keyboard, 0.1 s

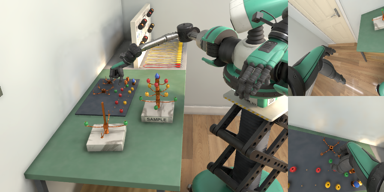R -199 645 1390, -13 96 -23, -88 0 47, 16, tips 15 25 124, 15 69 125, 6 44 74, -10 40 66, -21 39 60. L 292 350 674, 0 100 0, 86 0 51, 96, tips 15 12 123, 21 -106 124, 4 -106 125, -13 -107 122, -28 -104 102. Base. Camera 1537, -3 47 88, 100 6 0

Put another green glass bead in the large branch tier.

R> f1 w1 x1
